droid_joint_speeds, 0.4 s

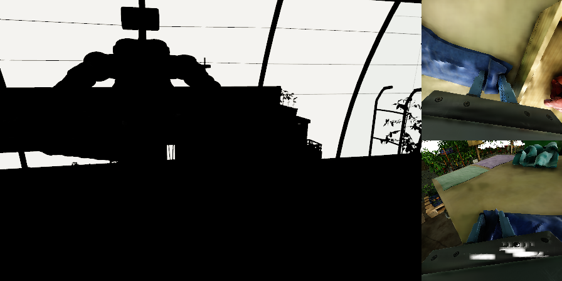R joints 48 40 -95 121 -20 -34 -110, 568 76 816, 54 75 -38, 82 -57 5, 30. L joints 73 15 -94 77 77 -79 -26, 823 -78 816, -5 0 -100, 100 0 -5, 31. Torso joints 755. Base. Camera 1862 -8 1282, -95 22 -23, 22 98 1

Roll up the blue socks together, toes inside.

[0.02, 0.01, -0.01, -0.01, 0.00, 0.02, -0.01, 0.82, -0.01, 0.00, 0.01, 0.01, 0.03, -0.03, 0.00, 0.81, 0.000, 0.000, 0.000, 0.000]
